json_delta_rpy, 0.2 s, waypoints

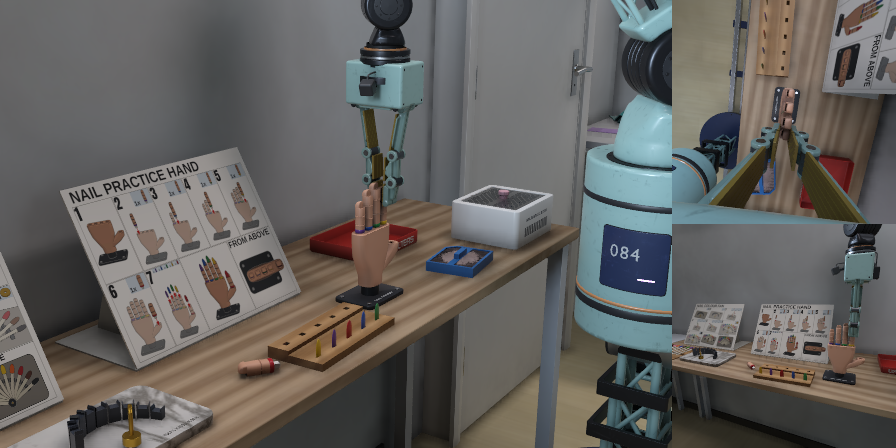R 360 -404 196, 0 0 -100, 1 -100 0, 16. Camera 1794 505 623, -78 -55 -28, -58 82 0

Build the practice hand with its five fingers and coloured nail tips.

{"arm": {"position": {"x": -0.1, "y": -0.1, "z": 0.0}, "grip": 0.22}}
